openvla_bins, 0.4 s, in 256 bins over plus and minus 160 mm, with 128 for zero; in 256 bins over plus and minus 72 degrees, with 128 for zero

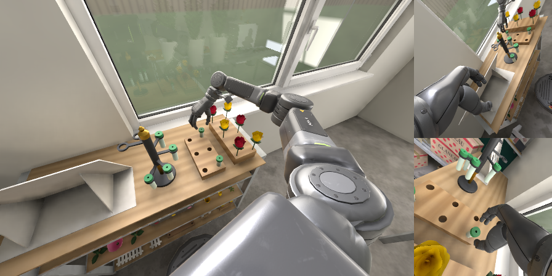R -28 -68 700, 0 69 73, -90 31 -30, 46, tips 14 16 125, 23 77 125, 6 78 125, -10 40 66, -22 39 60. L -429 121 142, 0 69 73, -17 72 -68, 46, tips 15 -16 124, 24 -77 125, 6 -78 125, -10 -40 66, -21 -39 59. Base. Head -35 47. Camera 589, 0 -69 -73

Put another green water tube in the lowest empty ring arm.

127 136 136 128 128 128 124 128 128 128 128 128 128 128 128 128 128 128 128 128 128 128 128 128 128 128 128 128 124 128 128 128 128 128 128 128 128 128 128 128 128 128 128 128 128 128 128 128 128
